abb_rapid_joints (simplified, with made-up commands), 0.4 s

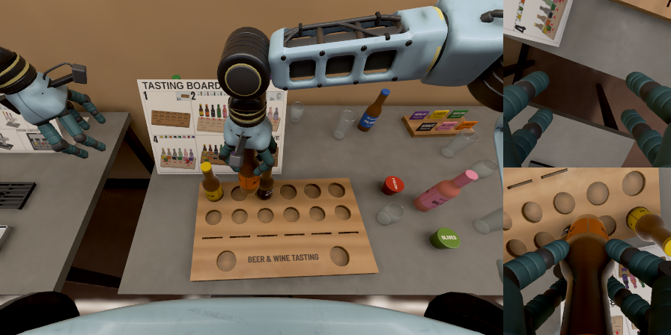R joints 108 17 -102 104 106 -80 6, 387 8 1080, -1 -1 -100, 21 98 -1, 27, tips 19 -21 131, 19 22 131, -19 20 131, -19 -19 131. L joints 74 80 -59 113 100 -96 53, 423 332 1125, 6 -18 -98, -94 -34 0, 61, tips 19 39 131, 19 -39 131, -19 -39 131, -19 39 131. Torso joints 782. Base. Head 0 57. Camera 124 2 1468, 54 0 -84, 0 -100 0
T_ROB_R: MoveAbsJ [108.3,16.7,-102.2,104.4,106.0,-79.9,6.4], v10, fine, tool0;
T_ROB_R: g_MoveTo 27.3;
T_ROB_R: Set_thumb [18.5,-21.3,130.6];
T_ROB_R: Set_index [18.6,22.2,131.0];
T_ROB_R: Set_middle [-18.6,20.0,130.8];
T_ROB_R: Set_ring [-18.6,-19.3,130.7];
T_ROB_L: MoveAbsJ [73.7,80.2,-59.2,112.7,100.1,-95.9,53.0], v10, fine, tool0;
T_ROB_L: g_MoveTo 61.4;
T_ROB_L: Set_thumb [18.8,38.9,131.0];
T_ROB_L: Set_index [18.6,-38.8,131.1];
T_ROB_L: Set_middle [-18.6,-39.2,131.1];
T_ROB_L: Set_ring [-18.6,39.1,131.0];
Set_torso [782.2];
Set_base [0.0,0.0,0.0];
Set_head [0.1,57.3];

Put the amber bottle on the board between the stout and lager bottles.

T_ROB_R: MoveAbsJ [98.2,7.6,-108.5,90.9,98.2,-72.3,-8.6], v300, fine, tool0;
T_ROB_R: g_MoveTo 12.4;
T_ROB_R: Set_thumb [17.3,-7.1,125.6];
T_ROB_R: Set_index [21.6,-1.8,121.1];
T_ROB_R: Set_middle [-15.6,-1.2,121.8];
T_ROB_R: Set_ring [-15.6,1.7,121.7];
T_ROB_L: MoveAbsJ [73.7,80.4,-59.2,112.8,100.2,-95.8,53.1], v10, fine, tool0;
T_ROB_L: g_MoveTo 61.9;
T_ROB_L: Set_thumb [18.8,39.5,131.0];
T_ROB_L: Set_index [18.6,-39.1,131.1];
T_ROB_L: Set_middle [-18.6,-39.5,131.1];
T_ROB_L: Set_ring [-18.6,39.5,131.0];
Set_base [0.0,0.2,0.0];
Set_head [0.2,57.2];
